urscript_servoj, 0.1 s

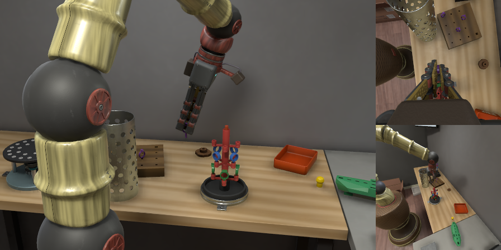R joints 37 1 22 94 19 69 -113, 480 -230 190, 11 29 -95, 93 -37 0, 5. Torso joints 124. Base. Camera -527 -82 606, 91 -14 -38, -15 -99 0
servoj([0.6409, 0.0227, 0.3808, 1.6425, 0.3312, 1.1985, -1.9657])
rq_move(245)
set_torso([0.124])
set_base([0.000, 0.000, 0.0000])

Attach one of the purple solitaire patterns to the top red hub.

servoj([0.7293, 0.0142, 0.3685, 1.6350, 0.3004, 1.2672, -2.0700])
rq_move(255)
